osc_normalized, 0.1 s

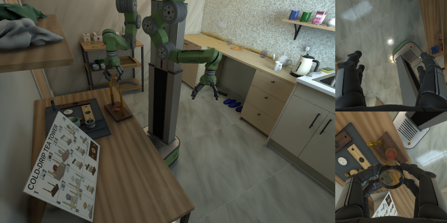R 339 -52 273, 0 0 -100, -63 78 0, 37, tips 19 -26 146, 18 27 146, -18 28 146, -18 -27 146. L 53 464 237, 0 0 -100, 67 -74 0, 126, tips 18 74 147, 18 -74 147, -18 -74 147, -18 74 147. Base. Camera 986 881 791, -66 -49 -57, -63 77 7

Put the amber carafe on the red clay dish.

[-0.004, -0.003, -0.048, 0.000, 0.000, 0.000, 0.64, 0.000, 0.000, 0.000, 0.000, 0.000, 0.000, 0.000, 0.000, 0.000, 0.000, 0.000, 0.000, 0.000, 0.000, 0.000, 0.000, 0.000, 0.000, -1.00, 0.000, 0.000, 0.000, 0.000, 0.000, 0.000, 0.000, 0.000, 0.000, 0.000, 0.000, 0.000, 0.000, 0.000, 0.000]
